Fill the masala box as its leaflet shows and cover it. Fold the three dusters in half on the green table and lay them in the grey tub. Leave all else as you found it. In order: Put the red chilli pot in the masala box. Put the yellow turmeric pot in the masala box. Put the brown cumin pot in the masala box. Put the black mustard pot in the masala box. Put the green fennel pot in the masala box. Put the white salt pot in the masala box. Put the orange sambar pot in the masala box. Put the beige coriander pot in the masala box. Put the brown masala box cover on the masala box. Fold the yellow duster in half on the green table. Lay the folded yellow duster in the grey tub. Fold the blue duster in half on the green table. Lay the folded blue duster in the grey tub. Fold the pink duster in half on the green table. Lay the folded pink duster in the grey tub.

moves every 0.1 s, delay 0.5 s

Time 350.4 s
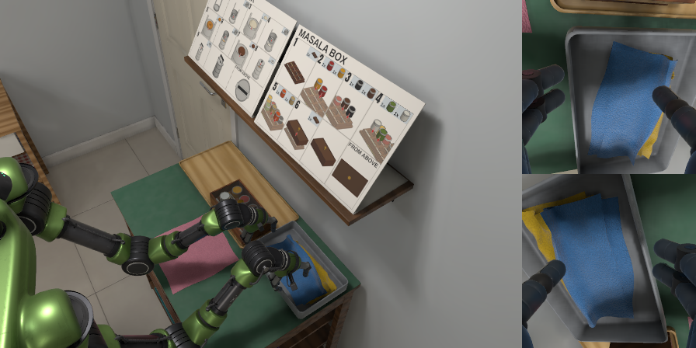C547 R524806420518598511408520468077t500452645i512546647m488546647e442803365 L500806461518598511584479551077t500548645i512454647m488453647e401796435

R454513498496494505500 L452514499496499505500
R454515500497494504500 L452516501497499505500
R454517501497494504500 L453517502497499505500
R454517501497494504500 L453517503497499505500
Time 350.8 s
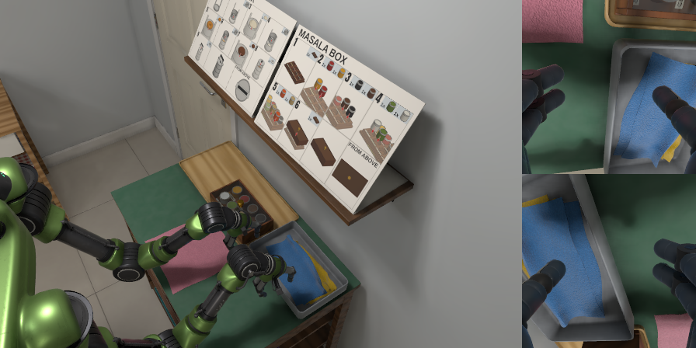C547 R512807416513599509408516464077t500452645i512546647m488546647e436807362 L485807456513599509583484553077t500548645i512454647m488453647e393802433

R454518501497494504500 L453517503497499505500
R454518502497494504500 L453518503497499505500
R454518502497494504500 L454518503497499504500
R458516502497495504500 L458516503498499504500
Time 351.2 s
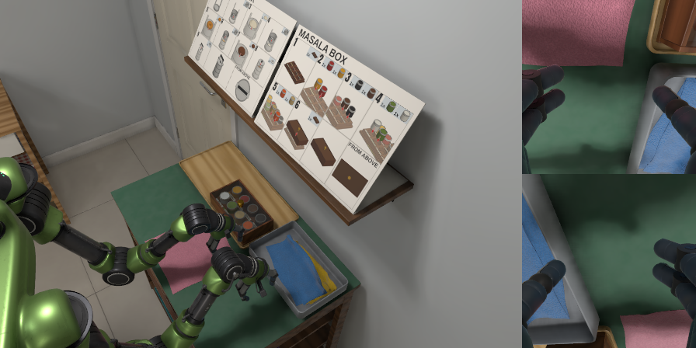C547 R497811415508599506410510458077t500452645i512546647m488546647e428811359 L470811456509600505583490554077t500548645i512454647m488453647e383808433

R463514502498496504500 L463514502498499504500
R471510501498497503500 L471511501
R479508501499497502500 L478508501
R487505500 L487504501499500501500
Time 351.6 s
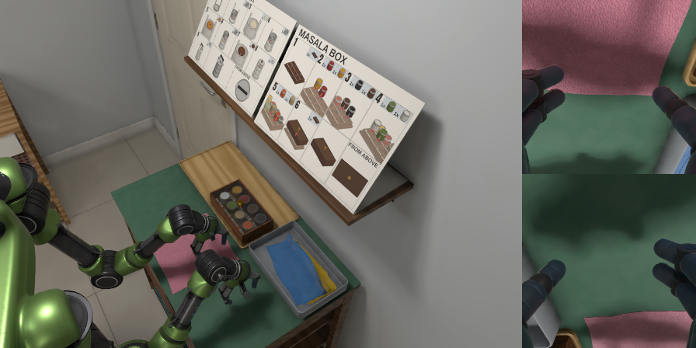C547 R483817415504600503413505451077t500452645i512546647m488546647e420814355 L456817457504600502583496555077t500548645i512454647m488453647e372812432

L493502500
hold
hold
hold
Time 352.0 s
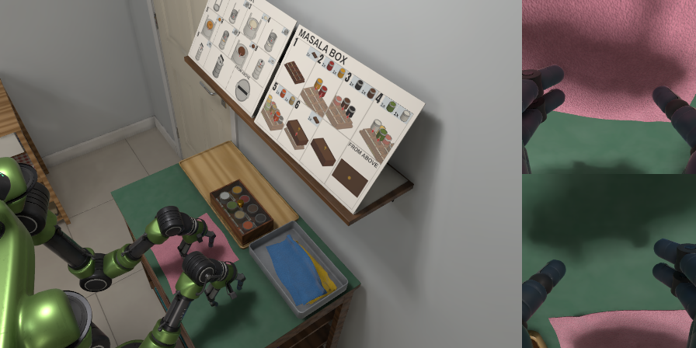C547 R472821416501600500415501448077t500452645i512546647m488546647e414816351 L444821457500600500583500556077t500548645i512454647m488453647e362815431

hold
hold
L499499500 B500504500
B500515500
B500531500
